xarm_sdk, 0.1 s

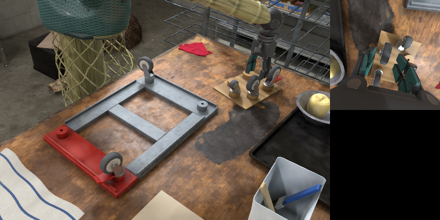R 949 -114 155, -1 -2 -100, -93 38 0, 56. Base. Camera 1150 -1323 876, -36 69 -63, 87 49 4
arm.set_servo_cartesian([949.2, -114.0, 155.1, -179.9, -1.1, -112.1])
arm.set_gripper_position(423)
base.move(0.0, 0.0, 0.0)

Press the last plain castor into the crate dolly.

arm.set_servo_cartesian([952.4, -107.3, 154.8, -179.7, -0.9, -112.1])
